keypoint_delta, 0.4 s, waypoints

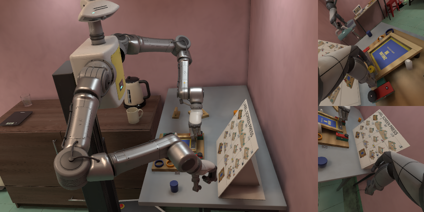R 89 770 815, 0 100 0, 76 0 65, 17, tips 16 27 122, 17 75 123, 7 47 80, -11 43 71. L 99 848 1270, 1 100 0, 19 -1 98, 12, tips 16 -31 122, 18 -72 123, 7 -47 80, -11 -43 71. Base. Camera 922, -5 45 89, 99 11 0

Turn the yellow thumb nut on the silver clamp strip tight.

R500500500t501501500i500500500m500500500r500500500 L500501500497500489502500513t501491497i501510497m500500497r500500498 B500500500
